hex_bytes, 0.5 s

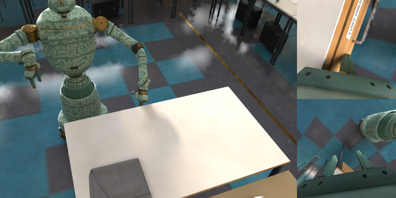R -671 1157 1295, 0 100 -2, 20 2 98, 60. L -6 1413 1319, -12 84 -53, -41 44 80, 0. Base. Camera 2150, 3 70 71, 100 -4 0

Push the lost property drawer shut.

8008008008008008007457FE7B382980D7FC804FFF800800800
